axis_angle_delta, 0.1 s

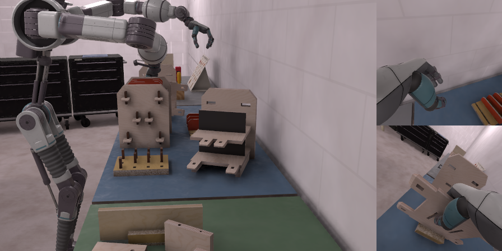R 499 164 163, -1 0 -100, 1 100 0, 6, tips 21 45 153, 34 71 154, 9 71 156. L 812 356 416, -1 -47 -88, -100 2 -1, 42, tips 21 -27 153, 34 -89 154, 9 -89 154. Base. Camera 549 -2011 565, 7 96 -26, 100 -7 -1

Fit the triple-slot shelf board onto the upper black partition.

right position: 0.0 -0.1 4.6; rotation: -0.72 -0.60 0.36 2.1; gripper: 0.0; thumb: 0.4 3.2 -1.3; index: -0.3 -1.5 -0.6; middle: -0.1 -1.6 -0.8
left position: -0.1 0.0 0.0; gripper: 4.2; thumb: 0.0 0.0 0.0; index: 0.0 0.0 0.0; middle: 0.0 0.0 0.1
base: 0.0 0.0 0.0
